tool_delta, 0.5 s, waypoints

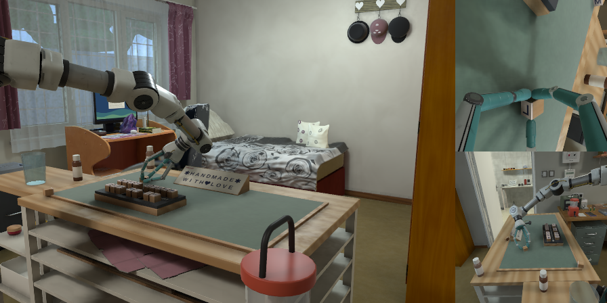R -334 370 1482, -73 68 11, -50 -64 59, 26, tips 0 -6 199, 6 4 199, -39 22 199. Base. Camera 398, 0 17 99, 100 0 0

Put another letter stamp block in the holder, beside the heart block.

R499499502500500500499t500500501i500499500m502499500 B500500500
